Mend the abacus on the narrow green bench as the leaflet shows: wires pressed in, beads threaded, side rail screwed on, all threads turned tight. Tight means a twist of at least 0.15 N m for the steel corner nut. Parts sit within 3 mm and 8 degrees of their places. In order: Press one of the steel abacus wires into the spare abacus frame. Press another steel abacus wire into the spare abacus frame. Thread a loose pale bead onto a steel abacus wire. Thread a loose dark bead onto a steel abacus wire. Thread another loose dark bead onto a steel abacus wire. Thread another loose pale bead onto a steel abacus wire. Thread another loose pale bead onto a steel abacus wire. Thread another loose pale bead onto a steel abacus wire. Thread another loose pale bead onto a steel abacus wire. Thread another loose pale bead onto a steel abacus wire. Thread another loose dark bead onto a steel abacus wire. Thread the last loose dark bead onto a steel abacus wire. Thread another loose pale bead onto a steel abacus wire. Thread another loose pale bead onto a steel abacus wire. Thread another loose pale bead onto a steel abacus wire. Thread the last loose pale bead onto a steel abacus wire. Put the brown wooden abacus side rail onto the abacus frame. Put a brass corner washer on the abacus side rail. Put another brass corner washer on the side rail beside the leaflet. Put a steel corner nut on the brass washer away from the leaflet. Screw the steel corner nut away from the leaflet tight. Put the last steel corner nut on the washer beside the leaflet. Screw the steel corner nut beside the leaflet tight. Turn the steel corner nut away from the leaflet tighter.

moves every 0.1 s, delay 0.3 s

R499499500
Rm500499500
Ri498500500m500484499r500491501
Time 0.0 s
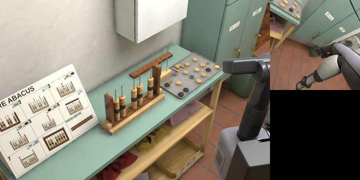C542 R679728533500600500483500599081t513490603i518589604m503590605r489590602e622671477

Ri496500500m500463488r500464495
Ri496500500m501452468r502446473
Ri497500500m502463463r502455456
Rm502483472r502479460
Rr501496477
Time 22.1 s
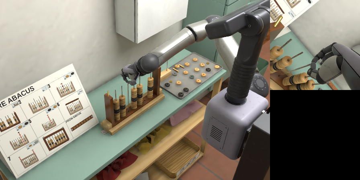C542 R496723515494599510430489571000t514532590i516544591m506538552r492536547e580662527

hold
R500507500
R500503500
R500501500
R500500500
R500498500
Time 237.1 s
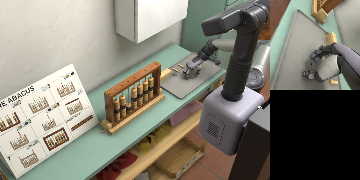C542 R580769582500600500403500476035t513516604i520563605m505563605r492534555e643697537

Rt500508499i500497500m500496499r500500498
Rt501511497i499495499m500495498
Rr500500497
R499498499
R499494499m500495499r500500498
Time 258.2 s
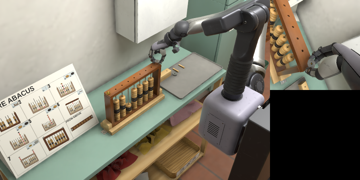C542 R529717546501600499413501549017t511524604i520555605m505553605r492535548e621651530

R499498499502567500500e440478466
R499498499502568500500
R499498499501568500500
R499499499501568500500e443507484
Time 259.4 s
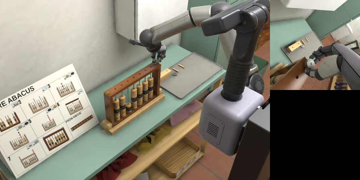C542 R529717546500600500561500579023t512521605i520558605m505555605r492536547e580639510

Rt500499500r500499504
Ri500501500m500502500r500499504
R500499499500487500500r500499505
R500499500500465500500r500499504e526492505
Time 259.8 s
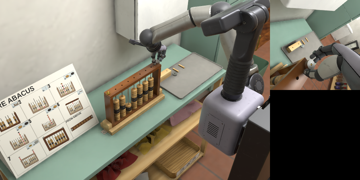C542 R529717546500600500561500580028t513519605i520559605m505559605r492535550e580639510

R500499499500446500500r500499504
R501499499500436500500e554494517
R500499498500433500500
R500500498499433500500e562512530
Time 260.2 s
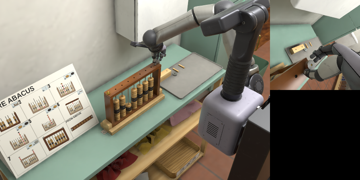C542 R529717546500600500530500595029t513519605i520560605m505560605r492534554e588637511

R499500498500433500500
R500500499500434501500e558537539
R499500499500436501500e553555545
R500500500500440500500e542561543
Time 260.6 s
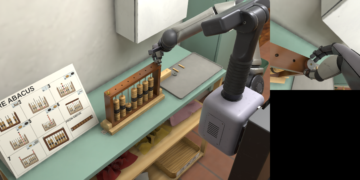C542 R529717546501600499450501587029t513519605i520560605m505560605r492533555e609640520

R500499501500443500500
R500499501500444500500
R499499499500443501500
R499500499500441501500
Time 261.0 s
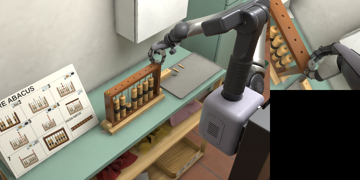C542 R529717546501600499404501529029t513519605i520560605m505560605r492533555e624659534

R500500500500437501500t500501500i499499500m500499500
R499499499500434500500t500505500i499495500m500495500
R499499498500432501500e449514510
R498499498500446501500t500505500i500495500m500495500
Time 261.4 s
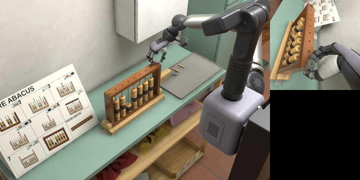C542 R529717546501600500409501459029t513519605i520560605m505560605r492533555e620670541

R499500498499468501500t500501500i500499500m500499500
Rt500504499i500498499m500499499r500500499
Rt501508498i500496499m500497499r500500498
Rt501510497i499495498m500496498r500500497
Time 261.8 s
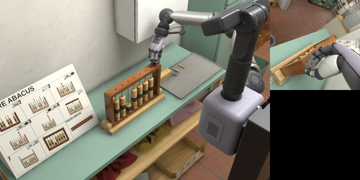C542 R528717546500600499456499410020t513523605i520556606m505555605r492533555e606674543

hold
Rt501510497i499493498m500495498r500500498
R500499499501515500500m500496499r500500498
R500499499501537500500r500500498
R501498499501556500500r500500498
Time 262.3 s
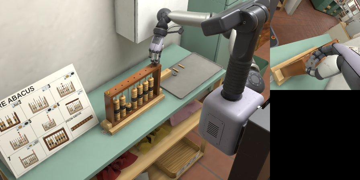C542 R529717546500600499456499410017t513525604i519556605m505554604r492533552e605674543

R502498498500565500500e548489491
R501499498500565501500i499494499r500500498
R500499498500563501500
R500499498500560501500
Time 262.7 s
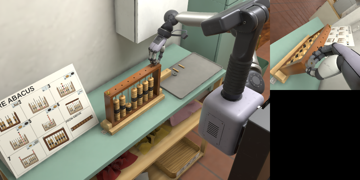C542 R529717546501600501415501447017t512525604i520556605m505554605r492533550e618671542

R499498498500558501500t503509498r500501499
R499498498500557501500
R499499498501558500500
R500499499501560500500
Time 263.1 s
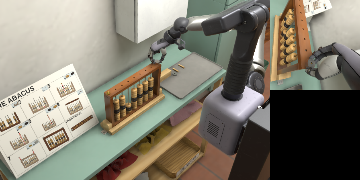C542 R529717546501600499404501528017t511525604i520555605m505554605r492534548e624660535

R499498499501563500500r499501499
R499498500501566500500e443469462
R499498500502568500500
R499498500502568499500e439491473
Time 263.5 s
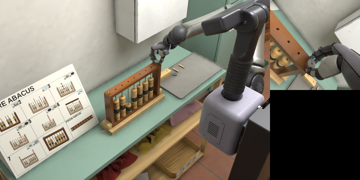C542 R529717546500600499440501580017t512525604i520555605m505554605r492535548e612641522

R499499499501568499500
R499499499501567499500r500501500e445510486
R499499498501551499500t501504499i500498500m500499500
R500499498501528499500t499500500i500501500m500501500r500499500
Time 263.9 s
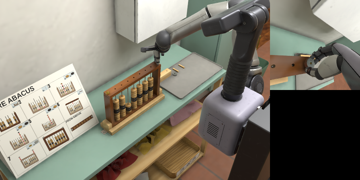C542 R529717546500600499519501598017t513524604i520555605m505553604r491535547e591637512

R500499499500509500500t500498500i500502500m500502500r500499500
R501499499t500497500i500503500m500503500
Rt501496500i500504500m500504500
Ri500503500
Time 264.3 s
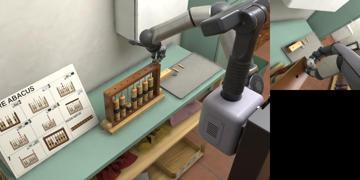C542 R529717546500600500560500580019t512523604i520556605m505554605r491535547e580639509

R500500500500500500500
Rm500502500r500499504
R500499499t500499500m500502500
R500499499500499500500r501498505
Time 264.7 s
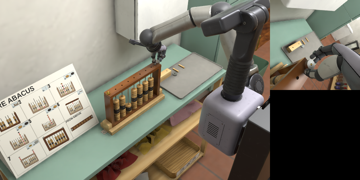C542 R529717546500600500560500580027t512519604i520560605m505558605r491535547e580639509

R500499499500483500500r501500505
R500500499500461500500e529490506
R500499499500443500500
R501499499500435500500m500501501e555495518
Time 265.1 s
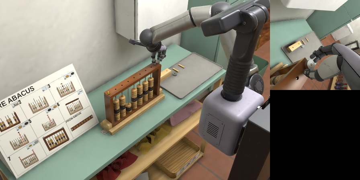C542 R529717546500600500556500583028t512519604i520560605m505559605r492533553e581639509

R501499498500433500500
R500500498500433500500
R500500499500433500500e560524535
R499500499500434500500e558541543
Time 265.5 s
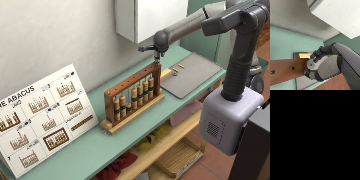C542 R529717546500600500485500599029t512519604i520560605m505560605r492534555e599637515

R499499499500437501500e552558548
R500500500500441501500
R500499501500443501500
R500499501500444500500
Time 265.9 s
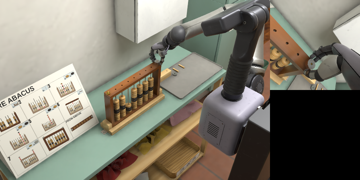C542 R529717545501600500418501557029t512519604i520560605m505561606r492534555e619649528

R499499500500443500500
R499500500500440500500
R499500499500436501500t500503500i500497500m500497500e469525516
R499500499500433501500t500505500i500495500m500494500
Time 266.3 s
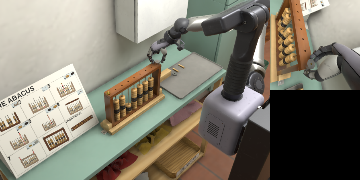C542 R529717546501600500400501492029t512519604i520560605m505561606r492534555e624666538

R499499498500433501500i500495500
R498499498500450501500t500504500i500499500m500495500
R499499498500473501500t500501499i500498499m500498499
R501499499500491500500t501505499i499496499m500498499r500500499
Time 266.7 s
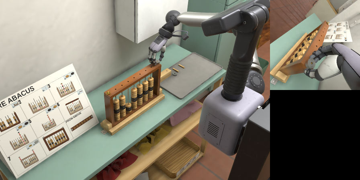C542 R529717546501600500436500423022t512522604i520557606m505556606r492534555e611672543

Rt501509498i499494499m500497498r500500497
Rt501508498m500496498
Rt501508498i499493498m500495498
R500499499500502500500r500500498
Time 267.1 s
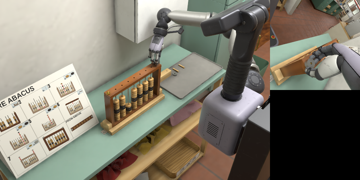C542 R529717546500600500457500410018t513525604i520557606m505554605r492534554e605673543

R500499499501519500500r500500498
R501499499501541500500r500500498e536496498
R502499499501559500500
R502499499500566501500m500497499r500500498
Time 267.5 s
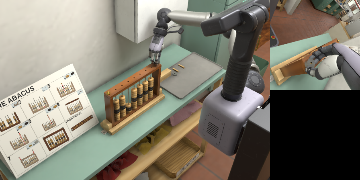C542 R528717546500600500451500413017t512525604i520556605m505554605r492534551e606673543

R501499498500565501500
R500499498500562501500
R500499498500560501500r499501499
R500499498500558501500e497453472
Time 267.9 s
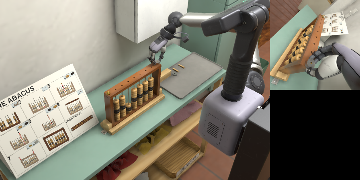C542 R529717546501600501405501469017t512525604i520556605m505554605r492534549e622668540

R500499498500557501500
R499499498500558501500i499495499r500501499e470448463
R499499499501561501500
R499499499501564500500e448461461
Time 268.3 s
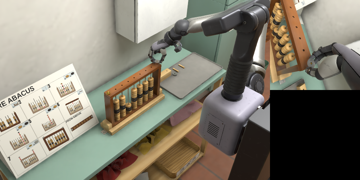C542 R529717546501600499408501540017t511525604i520555605m505554605r491535548e622653531

R499499499502566500500
R499499499502568500500e439483469
R499499499502568500500
R499499499501568500500t503510498i499493499m499495499
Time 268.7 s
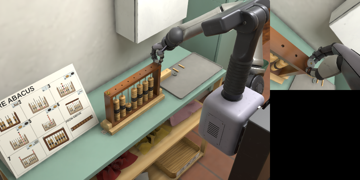C542 R529717546500600499461501592017t511525604i520555605m505554605r491536547e605638517

R499499499500565500500t502508498i500494499m500496499e447511487
R499499498500546500500t501503499i500498499m500499499
R499499499500523499500t500500499i500501500m501502500
R500499499t500498500i499503500m500503500
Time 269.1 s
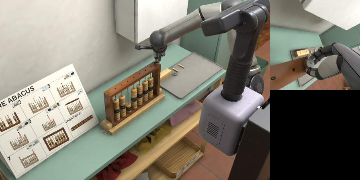C542 R529717546500600500543500590016t512524604i520555606m505552605r491536547e585637509

R500499499500501500500t500497500i499504500m500504500
Rt500497500i500504500m500504500
hold
Ri500501500m500503500r500500501
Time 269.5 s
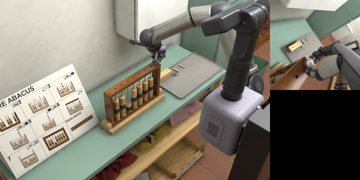C542 R529717546500600500560500580022t511522604i520557605m506555605r491536547e580639509

R500500499500497500500t501499500r500499504
R500499499500479500500t501499501r500498505
R500499499500457500500t501498501r500498506e533490506
R501499499500441500500
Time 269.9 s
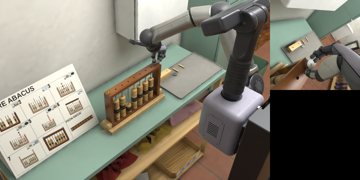C542 R529717546500600500560500580027t511520604i520560605m506559605r491536548e580639509

R502499499500434500500r500500503e557496520
R501500499500433500500
R500500499500433501500e562516532
R499500499500434501500r500500501
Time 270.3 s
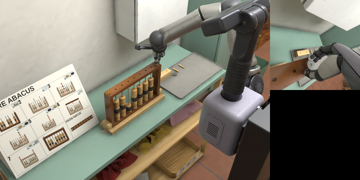C542 R529717546500600499502501600029t512518605i519560605m506560605r491534554e594636512

R499500499500435501500e558545544
R499499499501437500500e550558547
R500500501500441500500
R500500502500443500500
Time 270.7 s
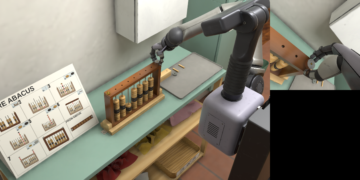C542 R529717546500600499428501569029t512518605i519560605m506560605r491534555e615644524

R500500500500444500500
R499499499500442501500
R499499499500439501500
R499500500500435501500t501506500i500496500m500497501
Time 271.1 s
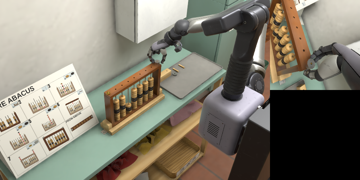C542 R529717546501600500400501505029t512518605i519560605m506560605r491534556e624663537

R498500499500433501500t501507500i500495500m500496501e455517512
R498499498500436501500i500495500m500496501
R499499498499455501500t500501500i500499500m500499500
R500499498500477500500t500504499i500498499m500498499r500500499
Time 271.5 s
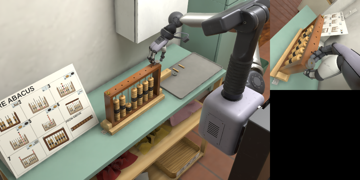C542 R529717546501600500425501434023t513522605i520558606m506558606r491534556e615671542

Rt501509497i500496498m500497498r500500497
Rt501511496i500494498m500496498
hold
Ri499493499m499495499r500500498
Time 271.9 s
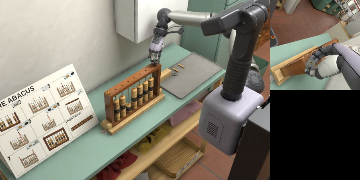C542 R529717546500600500456500410019t513525605i520557605m506555605r491534555e605673543

R500499498500500500500r500500498
R500499498500513500500r500500498
R500499499500535500500t500510498m500497499r500500498
R501499499501555500500e545494496
R502499499501564500500t502511498r500501498
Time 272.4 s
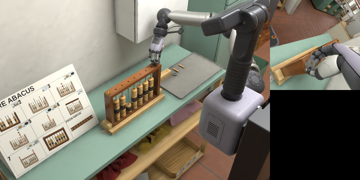C542 R528717546500600500453500412017t513525604i520555605m505553605r491534551e606673543

R501499498500565501500
R500499498500563501500
R499499498500560501500m500496498r500501498
R499499498500558501500
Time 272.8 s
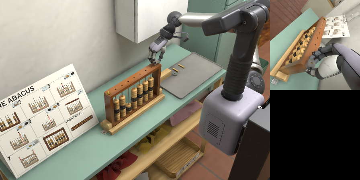C542 R529717546501600500407501464016t511526604i520556605m505554605r491535549e621669541

R499499498501557501500
R499499498501558501500
R499499499501560500500t505511497m500497499r500501500
R499498499501563500500
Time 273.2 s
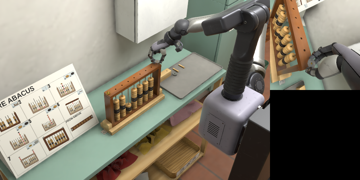C542 R529717546500600499410501543017t511525604i520555605m505554604r491536547e623654532

R499498500501565500500e443469462
R498498500502567500500
R498499500501568500500e439493473
R499499499501568499500
